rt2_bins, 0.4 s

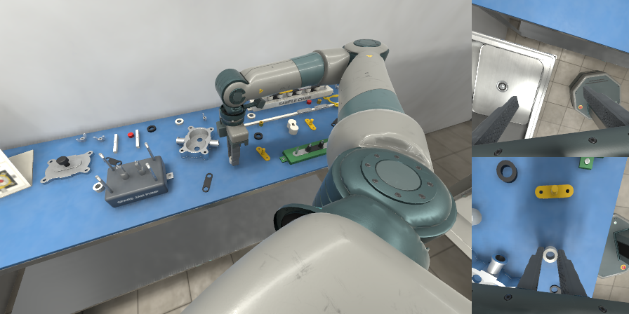R 415 -342 34, 0 0 -100, -90 43 0, 27. L 451 475 307, 0 0 -100, 0 -100 0, 128. Base. Head -44 49. Camera 110 -54 531, 46 -45 -76, -70 -72 0

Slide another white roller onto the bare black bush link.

0 94 72 162 128 128 128 255 128 128 128 128 128 128 0 128 128 128 128 128
